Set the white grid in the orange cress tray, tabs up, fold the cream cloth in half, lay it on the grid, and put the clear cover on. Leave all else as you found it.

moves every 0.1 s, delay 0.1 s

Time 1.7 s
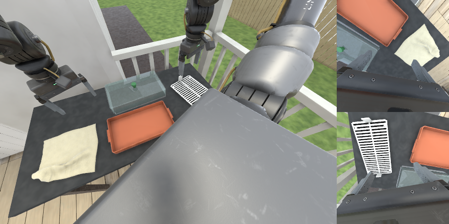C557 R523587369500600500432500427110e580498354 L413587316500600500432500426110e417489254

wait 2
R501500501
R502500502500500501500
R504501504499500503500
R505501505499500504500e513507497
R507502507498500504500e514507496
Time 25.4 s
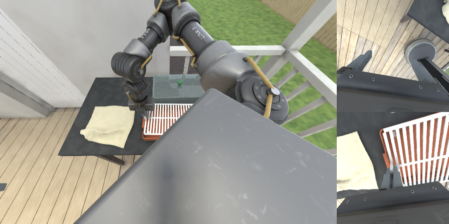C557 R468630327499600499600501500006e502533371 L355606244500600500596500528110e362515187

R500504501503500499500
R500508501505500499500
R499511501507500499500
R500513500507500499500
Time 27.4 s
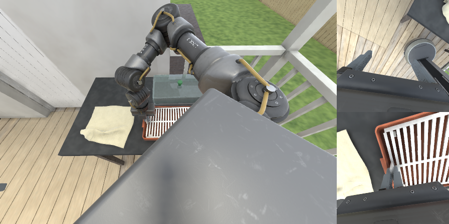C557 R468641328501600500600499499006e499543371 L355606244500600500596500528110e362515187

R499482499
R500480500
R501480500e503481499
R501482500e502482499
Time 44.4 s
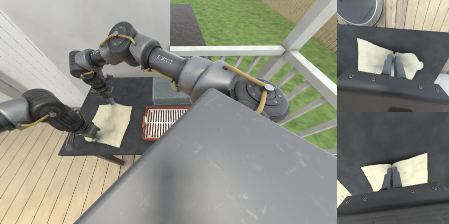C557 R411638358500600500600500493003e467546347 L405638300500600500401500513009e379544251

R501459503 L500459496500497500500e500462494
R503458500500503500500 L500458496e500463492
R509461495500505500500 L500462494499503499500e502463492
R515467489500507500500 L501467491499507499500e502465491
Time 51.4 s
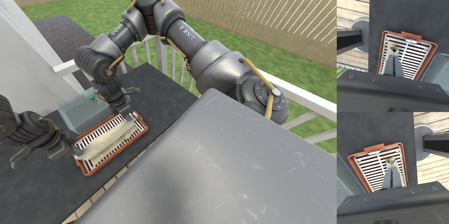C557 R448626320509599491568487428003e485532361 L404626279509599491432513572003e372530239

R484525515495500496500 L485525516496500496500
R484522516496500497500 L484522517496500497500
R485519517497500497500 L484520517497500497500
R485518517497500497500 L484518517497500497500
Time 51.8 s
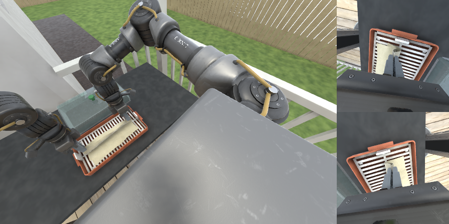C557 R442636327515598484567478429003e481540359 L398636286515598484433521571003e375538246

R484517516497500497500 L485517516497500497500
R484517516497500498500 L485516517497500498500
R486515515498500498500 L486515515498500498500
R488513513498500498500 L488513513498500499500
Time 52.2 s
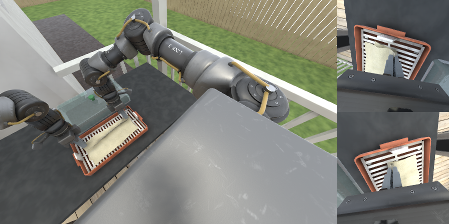C557 R436643333519596480566473430003e476546355 L392643293519596480434527570003e381544253

R491509509 L491509509499500499500
R495506505 L494506506
R497502503500500500500 L498503503500500500500
L500501501
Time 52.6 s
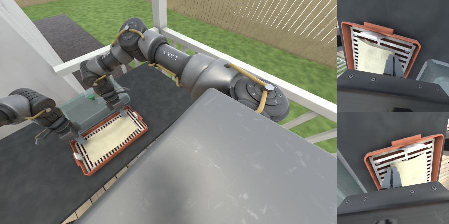C557 R433647337520596478566470431003e473548352 L389647296520596479435529570003e385548257

hold
hold
R501497500 L500497500
R501493500 L500493500
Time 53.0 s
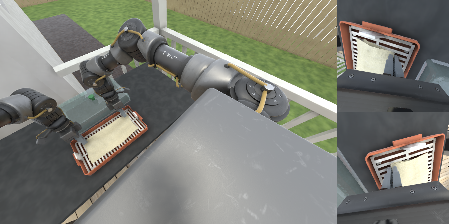C557 R433647337520595478566470431003e473548352 L389646296520596479435529570003e385548257

R500485500 L500485500
R499478500501500501500 L500478499501500501500
R499470500503500503500e508474505 L499470500502500502500
R499464501505500504500 L499464501504500504500e492467487
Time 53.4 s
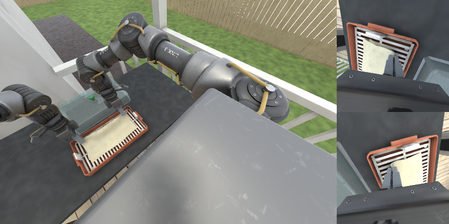C557 R432638337519596480566473430003e475542354 L389638296519596480434527570003e383541255

R499460502506500505500 L498460502506500506500
R498457503507500507500 L498457503508500507500
R498456503508500508500 L498456503508500507500
R498456503509500508500 L498456503508500507500
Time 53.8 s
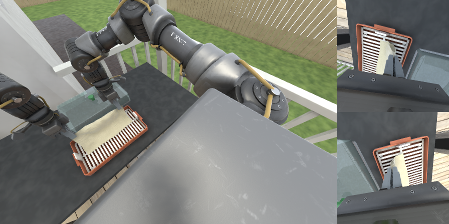C557 R431622338510599489568486428003e481528357 L388622297510599490432514572003e379527248

R498460503508500507500 L498460503507500507500
R498466503506500506500 L498466502506500506500
R498475502504500504500 L498475501505500504500
R499484501503500502500 L499484501503500503500
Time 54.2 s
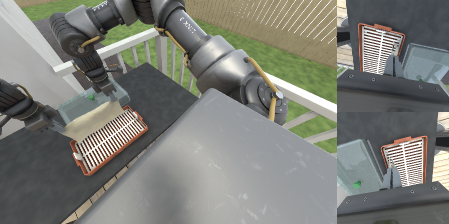C557 R431608339501600499569498427003e485519357 L387608298501600499432502573003e378517242

R500492500 L499493501
hold
R500500501
hold
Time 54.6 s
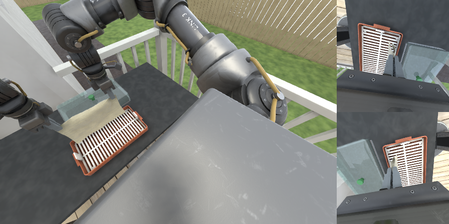C557 R431606339501600500569500427003e486517357 L387606298500600500432500573003e378516241

hold
hold
hold
hold
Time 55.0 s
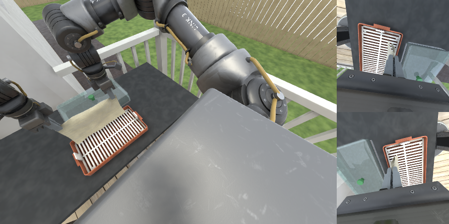C557 R430606339501600500569499427003e486517357 L387606298500600499432500573003e378516241

hold
hold
hold
hold
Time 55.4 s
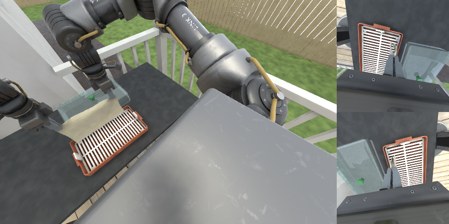C557 R430606339501600500569499427003e486517357 L387606298500600499432500573003e378516241

hold
hold
hold
hold
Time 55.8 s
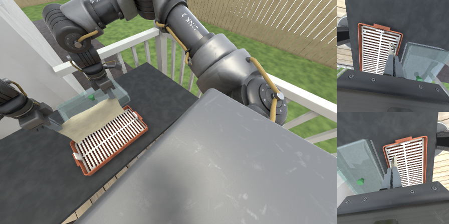C557 R430606339501600500569499427003e486517357 L387606298500600499432500573003e378516241

hold
R500504499500500501500 L500503499501500500500
R500509499501500501500e500502501 L500508499
R500516499502500502500 L500516499502500501500
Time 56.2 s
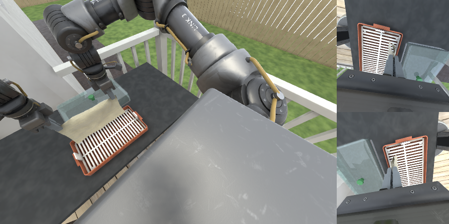C557 R431608339500600500569500427003e486518357 L387607298500600500432500573003e378517241

R500521499502500502500 L500522499502500502500
R502527497503500503500 L502527497503499503500e494513499
R505531495504500504500 L505530494504499504500
R509532491506500506500 L509531490506500506500
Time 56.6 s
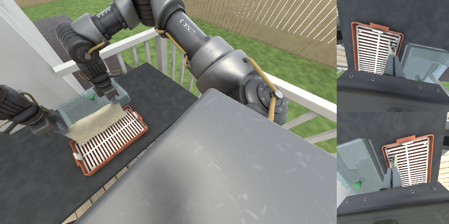C557 R431618338496600504569506428003e485524358 L388618297496600504431494572003e376522240

R513531487506501506500 L513531486507500506500
R515529483506500506500 L515530484507500506500
R516528483506500506500 L516529483506500506500
R516526483506500506500e490516496 L516526483506500506500
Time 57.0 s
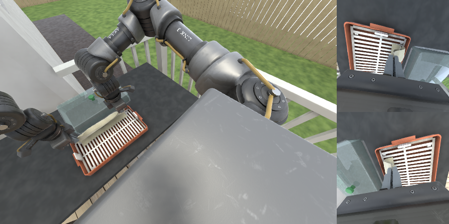C557 R437630332488598513568518428003e484532360 L393630292488598513432482571003e372530239

R516524483506500505500e488514494 L516524483505500505500
R516521483505500504500e486513491 L516521482504500504500
R517519482504500503500 L516518482504500503500e502513506
R516517482503500503500 L517517482504500503500e504512509
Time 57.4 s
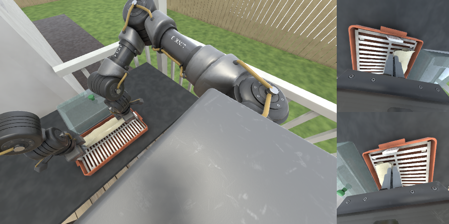C557 R443638326482596520566527430003e478537357 L399638284482596520434473570003e372536241

R516516483503500503500 L516516483504500503500
R515516485503500503500 L516516484503501503500
R513513487503500503500 L513513487502500503500
R509510490 L509510490501500502500
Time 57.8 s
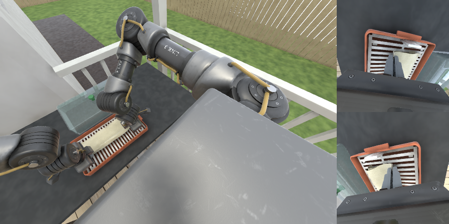C557 R449645319477595523565533431003e472543352 L405645278478595524435467569003e375542245

R506506493502500501500 L506506494501500501500
R503503497 L503503497
hold
hold
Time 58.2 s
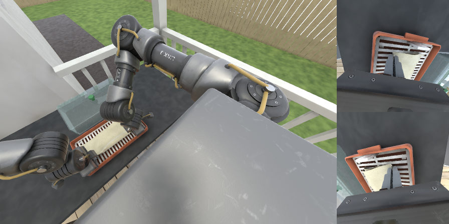C557 R451647318476594525564534432003e470546349 L407646277477594525435466568003e376544247

hold
hold
R499496500499500499500 L499496500
R499492501498500498500 L499492501498500499500
R498485503497500497500 L498485502497500497500
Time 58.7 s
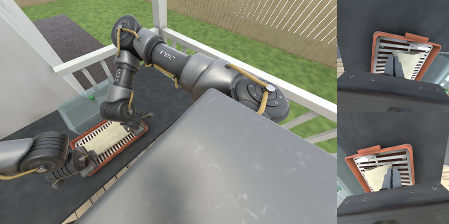C557 R450646318477594524565533431003e471544350 L407645277477594525435466569003e375542246

R498478504495500496500 L498478504495500496500
R495471506494500495500 L494471506494500495500
R492466509493500494500 L492466509493500494500
R489463513494500494500 L489463512494500494500e497466484
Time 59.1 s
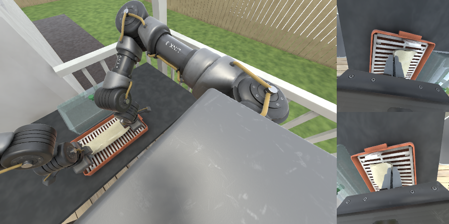C557 R449636320483597518566525429003e478534356 L405636278483597518434475571003e373533241

R486461515494500494500 L487462515494500494500e499468486
R485461516494500494500 L485461516494500494500e501470487
R484463517494500494500 L484462517494500494500e502476490
R482466519494500495500 L482466519494500495500e505480496
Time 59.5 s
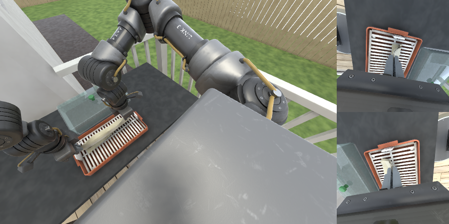C557 R443621325491599510568513428003e486523359 L400621284491599510432487572003e373521236

R480470521495500495500 L480470521495500495500e507483501
R478476523496500496500 L478476523496500496500
R477481525496500497500 L476480525497500497500
R477486525497500498500 L477487525497500498500
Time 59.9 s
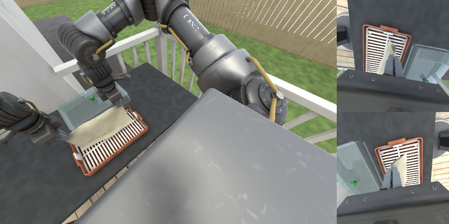C557 R435610334498600503569504427003e487518358 L392610293497600503432496573003e376516238

R478490524498500498500e490495490 L478490524498500498500
R479495523 L479495523
R480498521 L480498521499500500500
R482500518 L482500518
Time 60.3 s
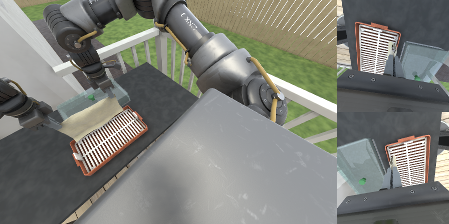C557 R427606343500600500569500427003e484517355 L383606302500600500432500573003e381516244

R485501516 L485501516
R490501512 L489501511
R493501507 L493501507
R497500503 L497500503
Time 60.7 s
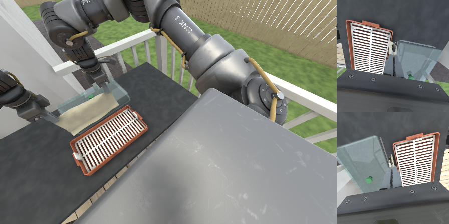C557 R421606349500600500569500427003e480518352 L378606308500600500432500573003e384518249

hold
R500499500
hold
hold
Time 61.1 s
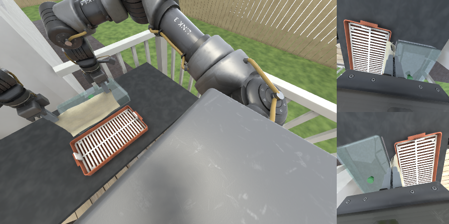C557 R421607350500600500569500427003e480518352 L377606309500600500432500573003e384518249

hold
hold
hold
hold
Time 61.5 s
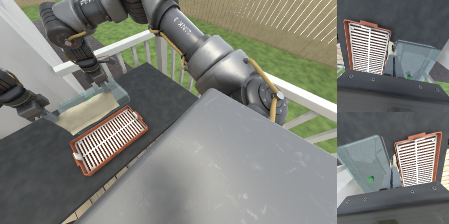C557 R421607350500600500569500427003e480518353 L377606309500600500432500573003e384518249

hold
hold
hold
hold
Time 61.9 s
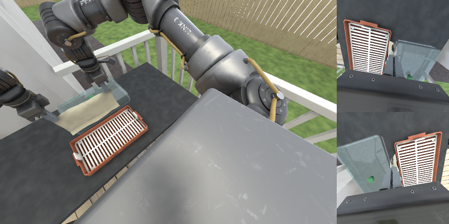C557 R421607350500600500569500427003e480518352 L377606309500600500432500573003e384518249

hold
hold
hold
R504500496 L503499496
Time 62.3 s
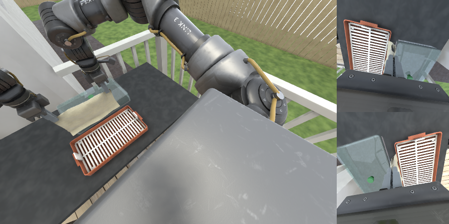C557 R421607350500600500569500427003e480518352 L377606309500600500432500573003e384518249

R508499492 L508499492
R515498484 L515498484e491492485
R521497477 L521497477e489490481
R528497470 L527497470e487490477
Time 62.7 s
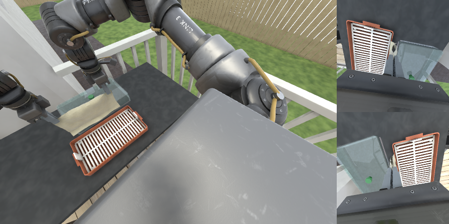C557 R425606345500600500569500427003e484517355 L381606304499600500432500573003e381516244

R531497467 L531497467e487492477
R533498465 L533498465500500499500e488493478
R533498465 L533499465e490494480
R533500465 L533500465e492495483
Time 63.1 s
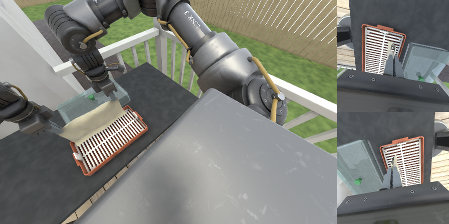C557 R437605333499600500569501427003e489515358 L393605292500600500432499573003e376513235

R533500465 L533500465e494496487
R533501465 L533501465e496496490
R532502466 L532502466
R529503468e495496494 L530503468
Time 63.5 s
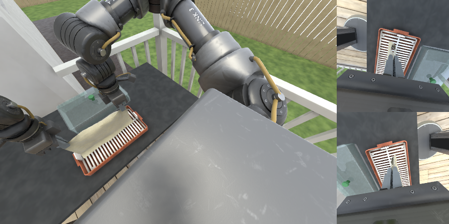C557 R450606319499600500569501427003e491514359 L406606278500600501432499573003e374511231

R526504472e493496493 L527504472
R522506476 L522506476
R519507480 L518508480
R515510485 L514510485
